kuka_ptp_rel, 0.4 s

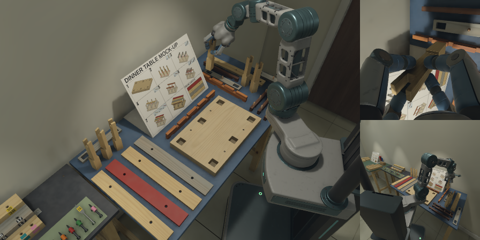R joints 59 -7 5 110 -18 39 -151, 479 -440 1036, 44 -18 -88, -31 89 -34, 25, tips 0 -22 156, 22 0 156, 0 22 156, -22 0 156. Torso joints 583. Base. Camera 342 727 1881, 16 -63 -76, -97 -24 0

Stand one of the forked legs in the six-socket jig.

PTP_REL {A1 -2.42, A2 -2.38, A3 -19.86, A4 21.32, A5 3.88, A6 -2.12, A7 3.34}
GRIP(9.8)
